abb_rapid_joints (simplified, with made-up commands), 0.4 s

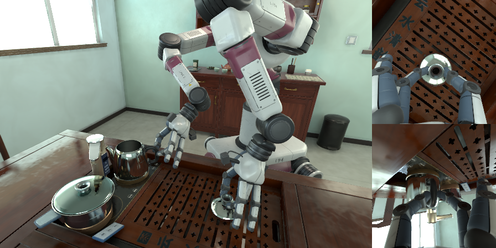R joints 101 -14 59 87 -149 -71 22, 575 188 57, 71 20 -67, -27 96 0, 10, tips 0 -15 144, 23 89 140, 0 13 146, -23 89 140. L joints 127 15 -32 128 135 -54 -75, 432 435 20, 43 -2 -90, -7 -100 -1, 22, tips 0 25 145, 23 -87 141, 0 -15 146, -23 -87 141. Torso joints 117. Camera 681 816 438, -29 -87 -41, -95 31 1
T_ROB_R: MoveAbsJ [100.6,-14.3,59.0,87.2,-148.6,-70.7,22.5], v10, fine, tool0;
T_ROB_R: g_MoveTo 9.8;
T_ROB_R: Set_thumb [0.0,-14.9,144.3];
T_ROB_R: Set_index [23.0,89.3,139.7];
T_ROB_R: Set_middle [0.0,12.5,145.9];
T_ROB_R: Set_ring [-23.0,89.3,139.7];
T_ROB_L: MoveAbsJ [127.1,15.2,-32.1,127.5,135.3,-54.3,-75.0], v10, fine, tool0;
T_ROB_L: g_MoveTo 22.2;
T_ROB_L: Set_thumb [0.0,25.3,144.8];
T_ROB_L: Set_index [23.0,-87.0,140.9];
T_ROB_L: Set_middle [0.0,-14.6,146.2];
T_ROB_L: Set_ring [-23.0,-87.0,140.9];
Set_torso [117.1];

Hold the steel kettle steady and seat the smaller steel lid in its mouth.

T_ROB_R: g_MoveTo 0.0;
T_ROB_R: Set_thumb [0.0,-3.5,139.9];
T_ROB_R: Set_index [23.0,86.8,141.4];
T_ROB_R: Set_middle [0.0,-4.7,138.0];
T_ROB_R: Set_ring [-23.0,86.8,141.4];
T_ROB_L: MoveAbsJ [139.5,8.7,-33.6,132.8,130.9,-47.4,-68.5], v200, fine, tool0;
T_ROB_L: g_MoveTo 7.1;
T_ROB_L: Set_thumb [0.0,0.1,134.3];
T_ROB_L: Set_index [23.0,-81.6,143.6];
T_ROB_L: Set_middle [0.0,20.7,125.8];
T_ROB_L: Set_ring [-23.0,-81.6,143.6];
